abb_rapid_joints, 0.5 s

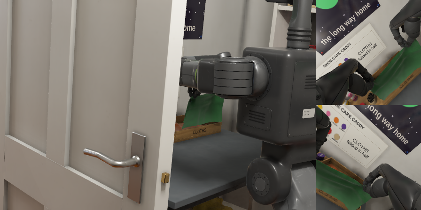R joints 41 33 -9 98 40 -71 2, 612 -295 197, 37 8 -93, 90 21 38, 0, tips 15 37 125, 24 48 125, 8 49 125, -10 43 56, -22 42 50. L joints 87 -1 -87 85 26 -87 85, 562 -121 197, 37 -1 -93, -93 2 -37, 0, tips 16 -34 123, 23 -45 124, 6 -44 123, -10 -43 56, -22 -42 51. Torso joints 300. Base. Camera -890 1153 537, 78 -59 -20, -59 -80 8
T_ROB_R: MoveAbsJ [41.3,33.0,-9.4,98.2,39.5,-70.8,2.4], vmax, fine, tool0;
T_ROB_R: g_MoveTo 0.0;
T_ROB_R: Set_thumb [15.4,37.0,125.2];
T_ROB_R: Set_index [23.8,47.7,124.7];
T_ROB_R: Set_middle [8.0,48.7,125.3];
T_ROB_R: Set_ring [-10.1,42.7,55.6];
T_ROB_R: Set_little [-22.2,42.0,50.4];
T_ROB_L: MoveAbsJ [86.8,-0.9,-87.4,85.0,25.6,-86.5,85.4], vmax, fine, tool0;
T_ROB_L: g_MoveTo 0.0;
T_ROB_L: Set_thumb [15.6,-34.4,123.4];
T_ROB_L: Set_index [22.6,-45.0,123.9];
T_ROB_L: Set_middle [6.2,-43.6,123.2];
T_ROB_L: Set_ring [-9.7,-43.3,55.7];
T_ROB_L: Set_little [-21.9,-41.9,50.9];
Set_torso [299.8];
Set_base [0.0,0.0,0.0];

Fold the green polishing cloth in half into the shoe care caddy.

T_ROB_R: MoveAbsJ [41.4,33.0,-9.4,98.0,39.5,-70.9,2.3], vmax, fine, tool0;
T_ROB_R: Set_thumb [18.0,62.9,114.3];
T_ROB_R: Set_index [20.3,37.9,120.1];
T_ROB_R: Set_middle [4.6,38.1,119.5];
T_ROB_R: Set_ring [-10.6,42.3,56.1];
T_ROB_R: Set_little [-21.9,42.0,50.3];
T_ROB_L: MoveAbsJ [86.8,-0.9,-87.4,84.8,25.6,-86.4,85.3], vmax, fine, tool0;
T_ROB_L: Set_thumb [17.5,-54.2,116.1];
T_ROB_L: Set_index [19.6,-36.0,119.8];
T_ROB_L: Set_middle [4.6,-36.3,118.6];
T_ROB_L: Set_ring [-9.8,-43.5,55.6];
T_ROB_L: Set_little [-21.5,-41.7,51.1];
Set_base [-0.2,0.0,0.0];
